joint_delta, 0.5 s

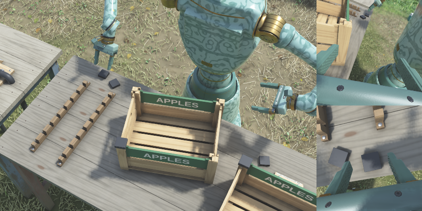R joints 86 102 -101 127 -137 50 26, 401 -453 73, 51 0 -86, 1 -100 0, 67. L joints -13 63 32 115 -73 101 -97, 343 310 230, 4 -95 -31, -99 -8 11, 110. Torso joints 280. Base. Camera 1374 426 1553, -49 -29 -82, -48 88 -2

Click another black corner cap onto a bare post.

R465437441443415423606500 B500500500
